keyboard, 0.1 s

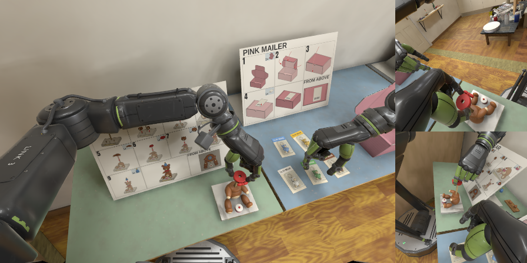R 322 463 223, -11 91 -41, -97 0 26, 28, tips 15 17 125, 15 77 125, 7 43 74, -10 41 66, -21 39 59. L 112 473 206, -5 97 -23, -94 3 34, 17, tips 14 -24 124, 15 -69 125, 6 -45 63, -10 -43 56, -22 -42 51. Base. Head 0 53. Camera 627, 0 80 60, 100 0 0

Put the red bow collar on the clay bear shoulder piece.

L> f1 x15
